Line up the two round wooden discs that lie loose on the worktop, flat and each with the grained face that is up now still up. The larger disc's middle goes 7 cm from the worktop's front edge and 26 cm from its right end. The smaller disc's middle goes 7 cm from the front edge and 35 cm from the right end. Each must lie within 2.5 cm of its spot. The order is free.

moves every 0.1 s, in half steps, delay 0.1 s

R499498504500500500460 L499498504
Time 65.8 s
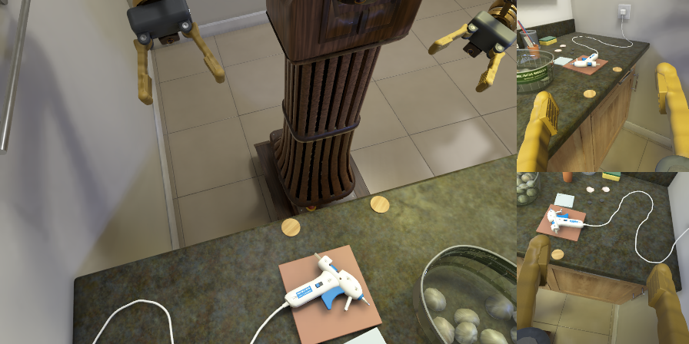C561 R466591337527550418405504471100e404584443 L587617370430507429430474566100e663549426

R511512497505498503460 L499500504
R534536486512496509460
R560566473521494513460
R577586463526492519460
R586598461530492522465
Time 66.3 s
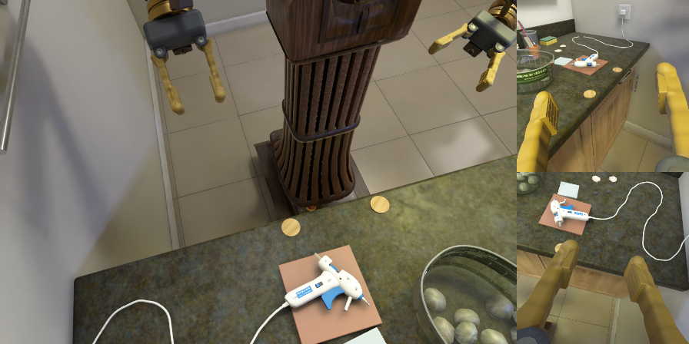C561 R474600333526560424405501468035e404581429 L587617370430507429430474566100e663549426

R588604462532492522500
R590608462534492523500
R588608462534492523500
R585610463534490523500
R583612465532490522500e601526339
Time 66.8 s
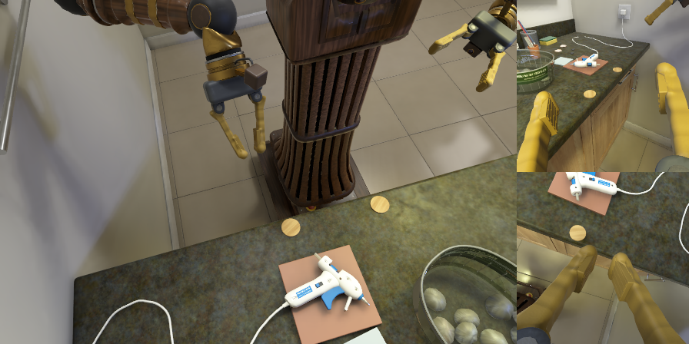C561 R491620325520577440408494462015e411580400 L587617370430507429430474566100e663549426

R577608469530492522500e604534359
R571600472528492519500e606536378
R552574480521494513500
R529542491
hold
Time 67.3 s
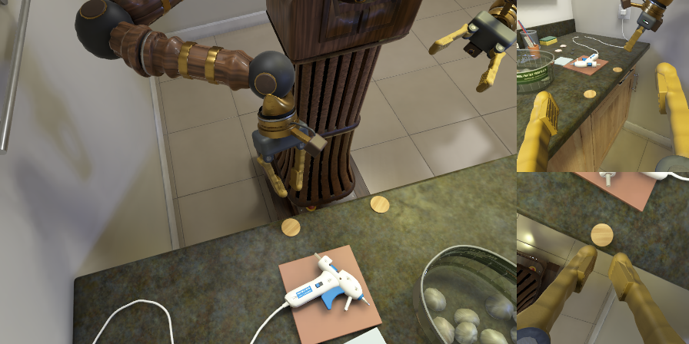C561 R506640318511590458411490455015e428585375 L587617370430507429430474566100e663549425

hold
hold
hold
hold
hold
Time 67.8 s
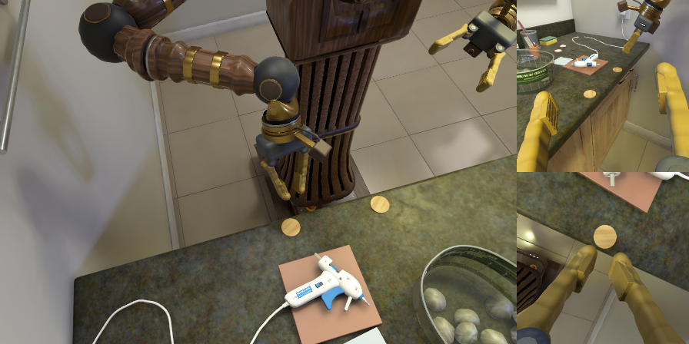C561 R506641318511590458411490455015e430586374 L587617370430507429430474566100e663549425

R499498506
R499496506
hold
hold
hold
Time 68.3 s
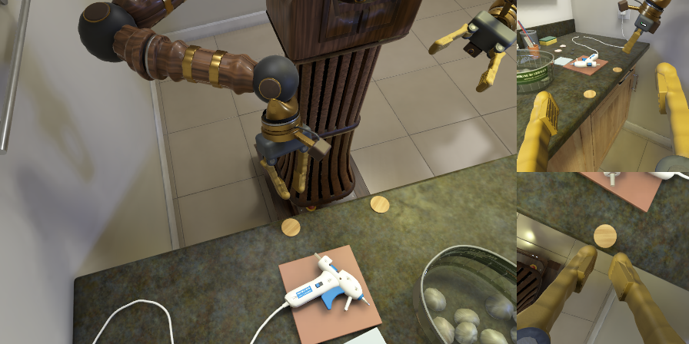C561 R506641319511590458411490455015e430586374 L587617370430507429430474566100e663549425

R500502500
R508522485500500502500
R516546467
R523574454
R524590452500498500500
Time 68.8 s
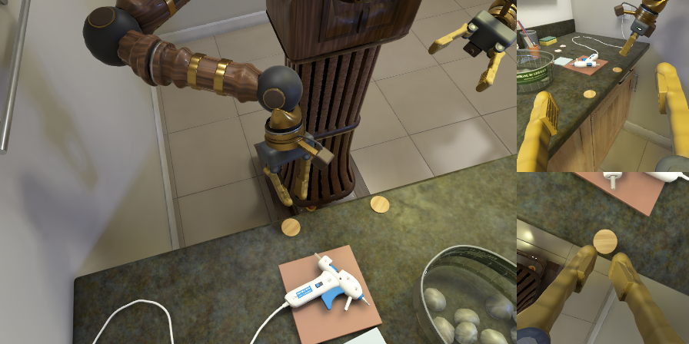C561 R508645315510590459411489455015e431587372 L587617370430507429430474566100e663549425

R516592469
R508582483498498500500
R503560497
R501542502
hold
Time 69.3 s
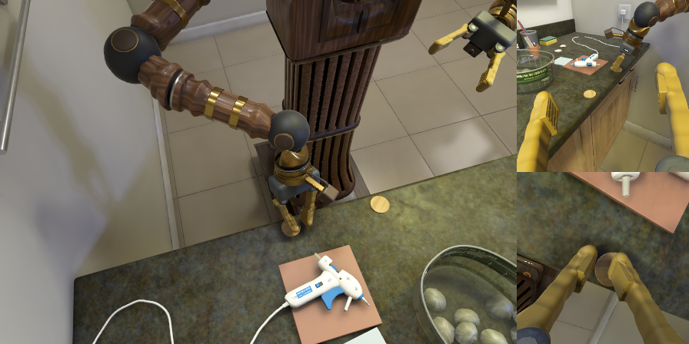C561 R511662309510590459412489454015e438593368 L587617370430507429430474566100e663549425

R499510504
hold
hold
R487504495
R473504483
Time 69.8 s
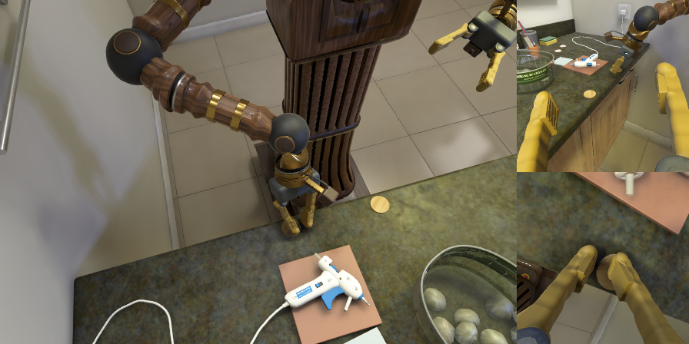C561 R511664309510590458412489454015e438594368 L587617370430507429430474566100e663549425

R452504468
R436504458498500500500e497510503
R425504451e495508505
R420504448497500497500
R421504446
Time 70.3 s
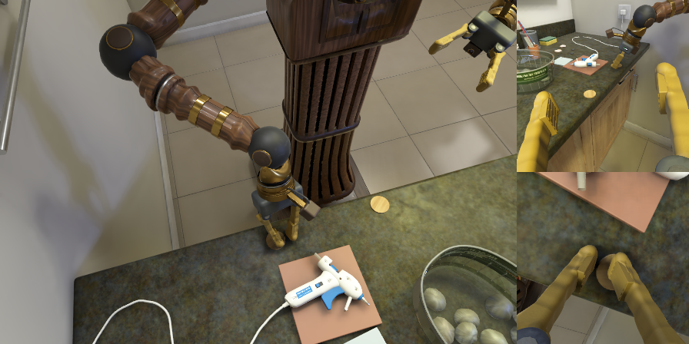C561 R500663300511590457412489454014e434593371 L587617371430507429430474566100e663549426

R424504449
R435504455498500500500
R446504466
R466504479
R482504491
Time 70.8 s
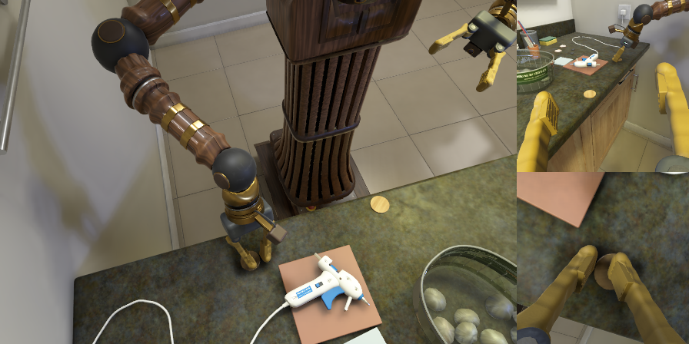C561 R488663291512589456412489454014e432592373 L587617370430507429430474566100e663549426

hold
hold
hold
R506478508500502500500
R519452515500504500500
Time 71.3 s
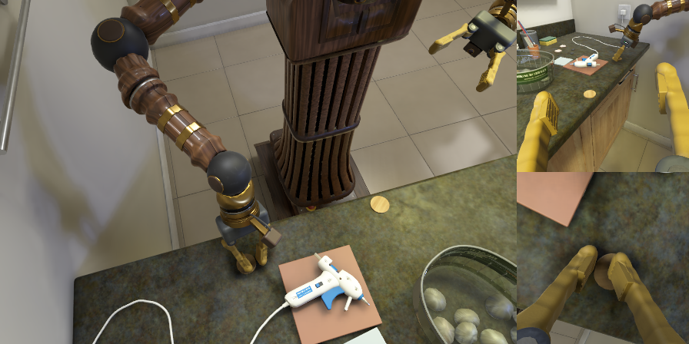C561 R487663290511589456412489454015e432592373 L587617370430507429430474566100e663549426

R548428530500508500500
R577424546500512500500
R601436558502514500500e554494456
R614452563502514500500e568506449
R620468566502514500500e582508442
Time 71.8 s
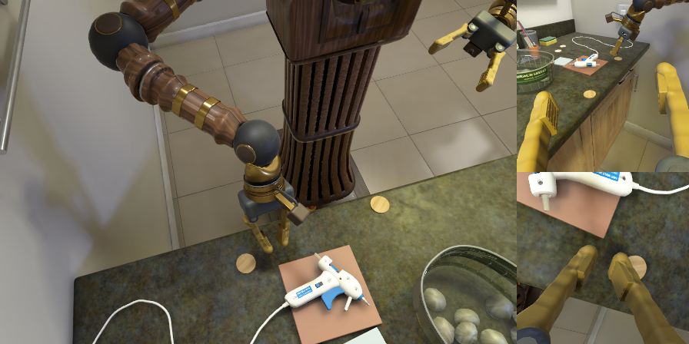C561 R500651297509589455409489460015e433588371 L587617370430507429430474566100e663549426

R623476569502516500500e591506440
R625482570500516500500e603508439
R625484570500516500500e613510441
R625490570502514500500e618512446
R625494572502514500500e625514452
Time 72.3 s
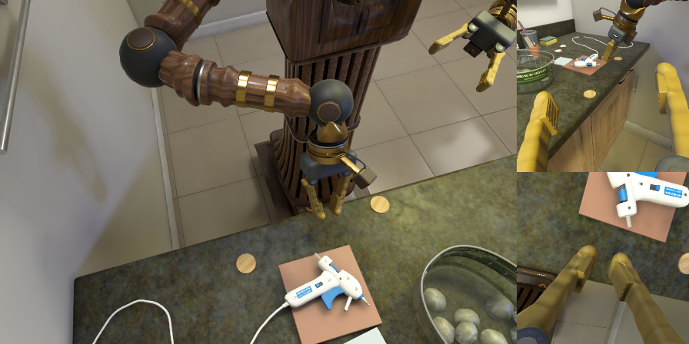C561 R528647312503589455405489471015e452589359 L587617370430507429430474566100e663549426

R625494572502514500500e636518459
R623496571500516500500
R614496565500514500500
R599498557500512500500
R567498539
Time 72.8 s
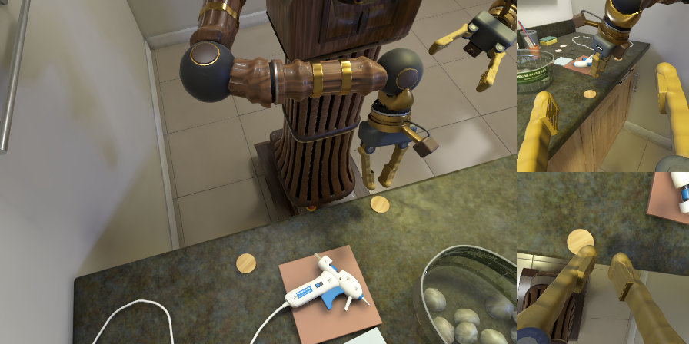C561 R550646325498590456403489481015e473591354 L587617370430507429430474566100e663549426

R534498523
hold
hold
hold
hold
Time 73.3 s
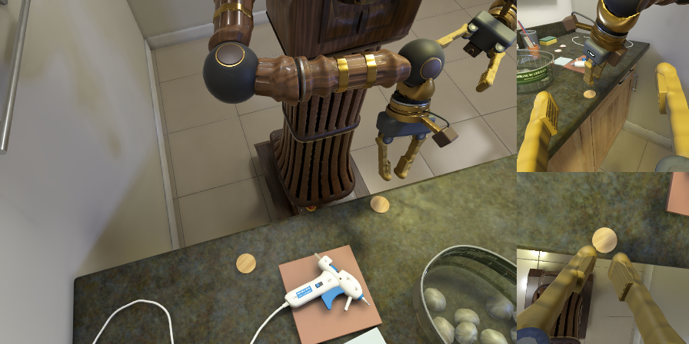C561 R557646328498590456402489483015e482591353 L587617370430507429430474566100e663549426

R501516486
R505538470
R507562456
R508574459
R505572470500500498500
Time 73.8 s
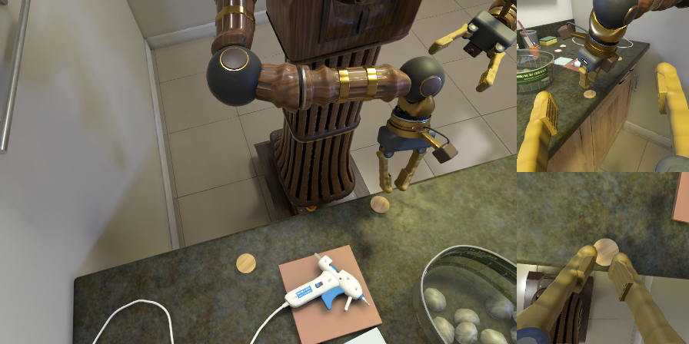C561 R558652323497590456402489483015e483593353 L587617370430507429430474566100e663549426

R501562486
R499546496
R500532502
hold
R499508506500500500500
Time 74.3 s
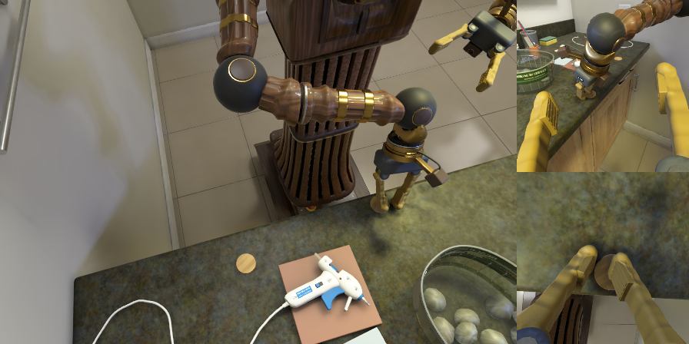C561 R558663319498590456402489483015e485599354 L587617370430507429430474566100e663549426

hold
hold
R483504502
R464504497
R434506490
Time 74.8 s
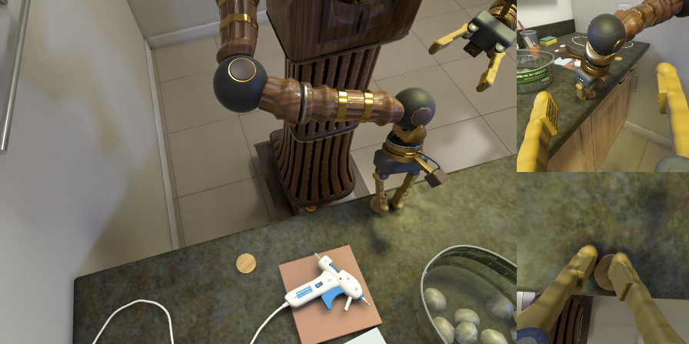C561 R558663319498590456402489483015e485599354 L587617370430507429430474566100e663549426

R413506485502502500500e436508507
R399506482
R394506480
R390506479
R390506479502500500500
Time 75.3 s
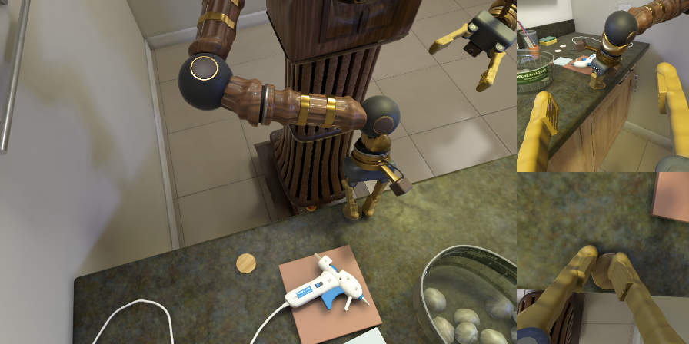C561 R541663315498590456402489483015e470598356 L587617371430507429430474566100e663549426

R390506479
R389506481
R389506481
R389506481e440500529
R390506479e445504530
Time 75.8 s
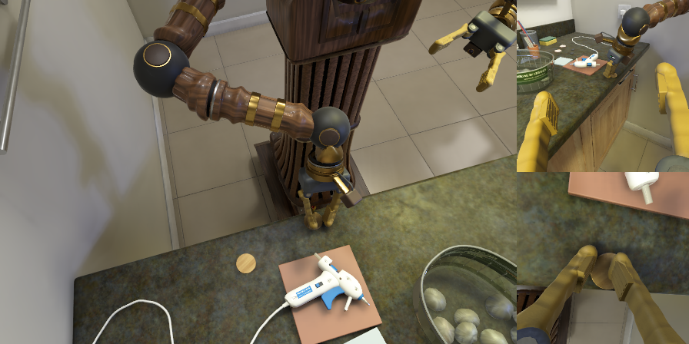C561 R519663311498590457402490483015e451595361 L587617370430507429430474566100e663549426

R390506479
R390506479502498500500
R390506479500494500500
R391506482500486500500
R393506482500476500500
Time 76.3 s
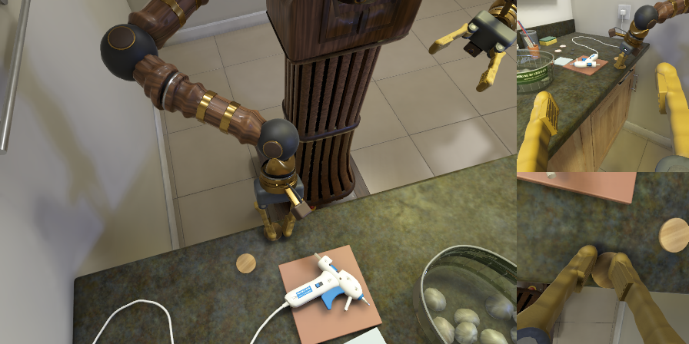C561 R498663305499590457402490481015e436593369 L587617371430507429430474566100e663549426

R398506479500468502500
R404506472498464500500
R409506461498466500500
R411504450496470499500
R419504437496476499500
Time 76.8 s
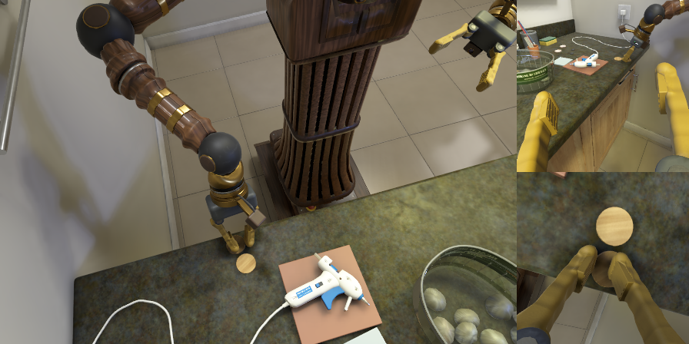C561 R477663298509590457410489458015e424589380 L587617371430507429430474566100e663549426

R428504433497484497500
R440506440499490498500
R456504454e538522464
R472498473
R484490488
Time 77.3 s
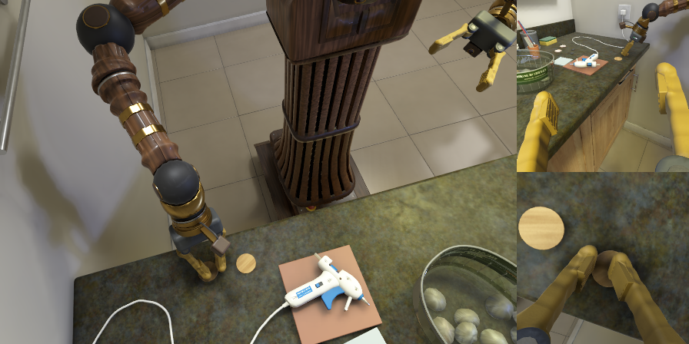C561 R466663286514589456413490451015e425589379 L587617371430507429430474566100e663549426

R493474496
R498462500
R499464504
hold
hold
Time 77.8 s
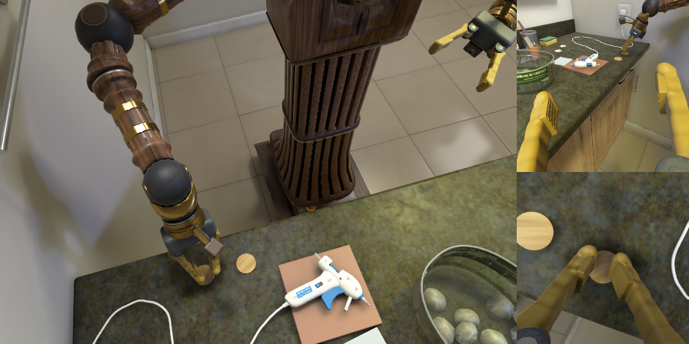C561 R465659285514589456413490451015e425589379 L587617370430507429430474566100e663549426

hold
R501498504
hold
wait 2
R501498504
hold
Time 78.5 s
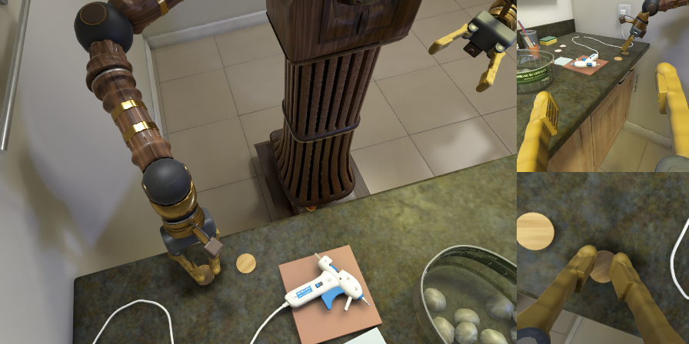C561 R465658285514589456413490451015e425588379 L587617370430507429430474566100e663549426

hold
R502464511500504502540
R505430522499508504540
R512396542499512506540
R520388561498512508540
R524398572500512508540
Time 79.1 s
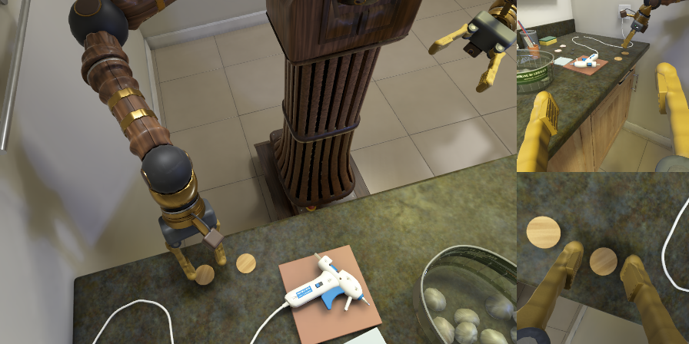C561 R466647288510589455411488455063e421584383 L587617370430507429430474566100e663549426

R522418571501512506529
R514448551
R507474529
hold
hold
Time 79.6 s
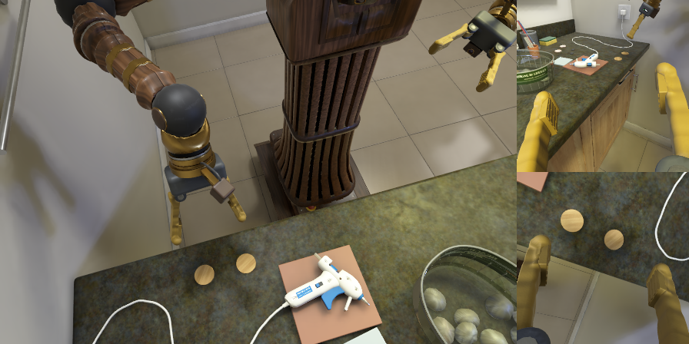C561 R470634299504589454409484461100e418581386 L587617370430507429430474566100e663549426

hold
hold
hold
R499498504
hold
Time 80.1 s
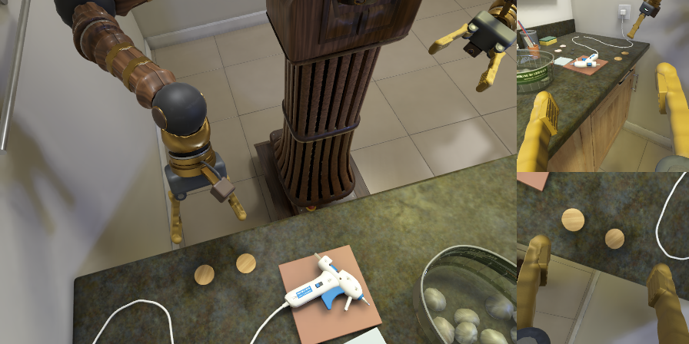C561 R470634299504589455409485461100e419581386 L587617370430507429430474566100e663549426

hold
hold
hold
hold
hold
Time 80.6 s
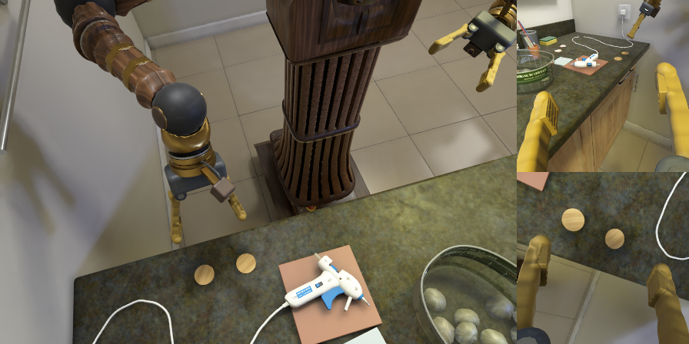C561 R470634299504589455409485461100e419581386 L587617370430507429430474566100e663549426

done
